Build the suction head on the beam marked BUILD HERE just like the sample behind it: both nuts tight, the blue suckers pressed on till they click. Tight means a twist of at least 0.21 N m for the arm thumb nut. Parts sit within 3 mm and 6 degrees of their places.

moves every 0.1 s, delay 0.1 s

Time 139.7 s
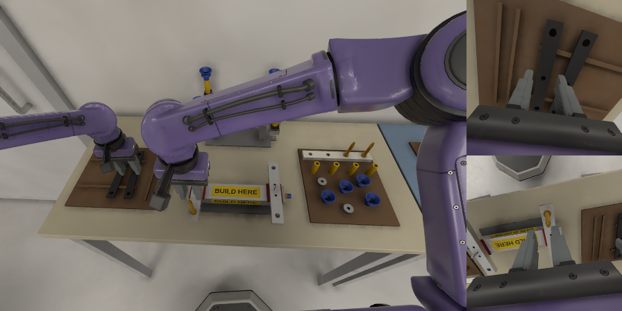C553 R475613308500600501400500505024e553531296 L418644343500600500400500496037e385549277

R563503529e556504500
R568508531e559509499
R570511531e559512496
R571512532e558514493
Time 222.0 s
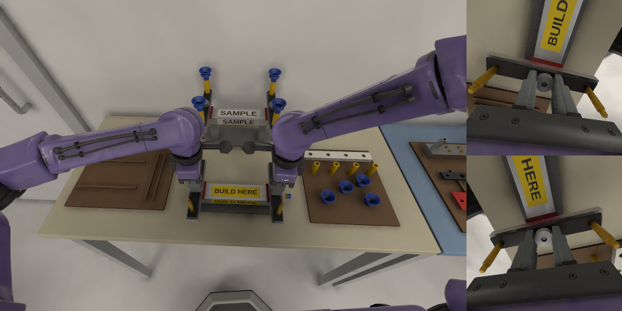C553 R527633322499600500511500599027e569517282 L472633325500600500502500400026e395575292

hold
hold
R500500500500496500500 L500501499499496500500
R500500500500479500500 L500501499500480500500
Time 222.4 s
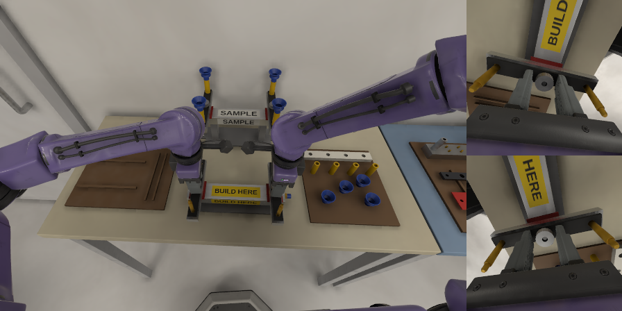C553 R527633322500600500510500600038e569516282 L473633325500600500502500400037e395575292

R500500500500458500500 L500500499500460500500e500490500
R500500499500441500500 L500500500500444500500
R500500500500432500500e533520512 L500499500500435500500e501484500
R501500500500430500500 L500500500500432500500
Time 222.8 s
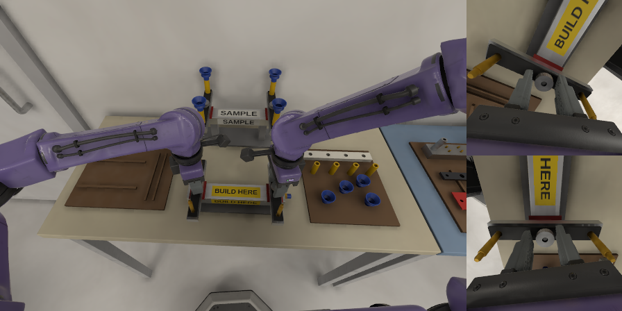C553 R527633322500600500477500597038e573519283 L473633325500600500532500405037e395573292

R501500500500429500500e534525511 L500500500500431500500
R500500500501429500500 L500499500500431500500
R500500500500428500500e530527510 L500499500500431500500e503482500
R500500500500428500500 L500499500500431500500
